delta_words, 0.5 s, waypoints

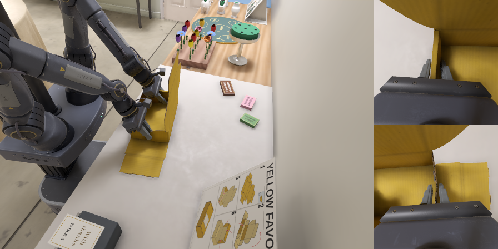R -110 644 542, 46 88 -5, -11 0 -99, 16. L -64 660 774, 55 83 10, -12 19 -97, 24. Base. Camera 686, 4 73 68, 100 -6 0

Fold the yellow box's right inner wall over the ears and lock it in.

R left 26 up 55 near 27 tipaway 1 tipleft 5 L right 1 down 5 near 1 tipright 2 close 1 B500500500
